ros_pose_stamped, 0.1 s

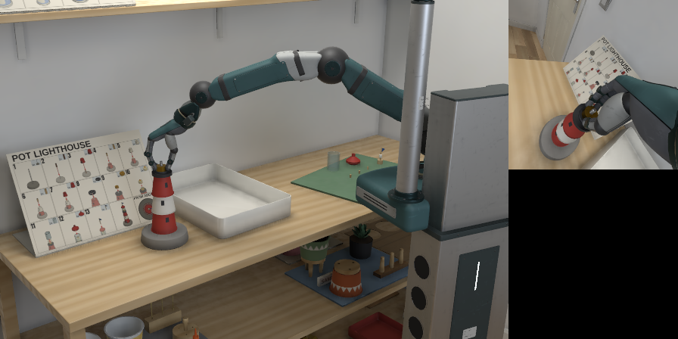R 400 671 233, -11 10 -99, 64 77 1, 21, tips 12 28 123, 24 62 125, 5 65 124. Base. Camera -1275 1140 833, 86 -39 -33, -41 -91 0
pose: {position: {x: 0.4000, y: 0.6712, z: 0.2332}, orientation: {x: -0.337, y: -0.938, z: -0.028, w: 0.068}}
gripper: {position: 0.0205}
thumb: {thumb_x: 0.0123, thumb_y: 0.0284, thumb_z: 0.1233}
index: {index_x: 0.0237, index_y: 0.0624, index_z: 0.1248}
middle: {middle_x: 0.0054, middle_y: 0.0653, middle_z: 0.1236}
base: {forward: 0.0000, left: 0.0000, turn_left: 0.000}

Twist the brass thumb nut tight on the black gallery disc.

pose: {position: {x: 0.4003, y: 0.6690, z: 0.2278}, orientation: {x: -0.362, y: -0.928, z: -0.031, w: 0.085}}
gripper: {position: 0.0055}
thumb: {thumb_x: 0.0254, thumb_y: 0.0554, thumb_z: 0.1133}
index: {index_x: 0.0209, index_y: 0.0476, index_z: 0.1190}
middle: {middle_x: 0.0053, middle_y: 0.0503, middle_z: 0.1196}
base: {forward: 0.0002, left: 0.0000, turn_left: -0.001}
